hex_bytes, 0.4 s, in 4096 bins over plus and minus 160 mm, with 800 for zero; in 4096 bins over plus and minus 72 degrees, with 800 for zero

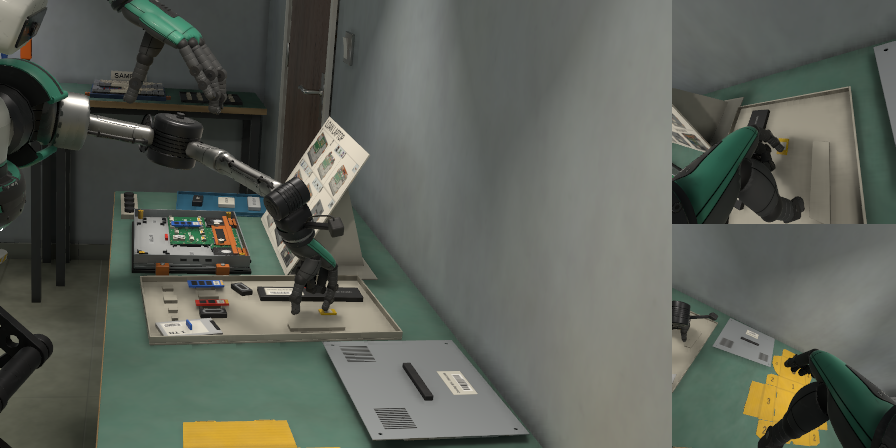R -201 215 1303, 0 100 0, 100 0 -7, 96, tips 15 -12 123, 21 106 124, 4 106 125, -13 107 122, -28 104 102. L 6 630 1656, -11 99 -13, -62 -17 -76, 47, tips 15 -4 123, 15 -90 124, 6 -44 74, -10 -40 66, -22 -39 60. Base. Camera 658, 2 27 96, 100 -8 0

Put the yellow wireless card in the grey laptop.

80080080080080080000080080080080080080080080080080080080080080080074B8D281B80080080081F800800800800800800800800800800800800800800800800800800
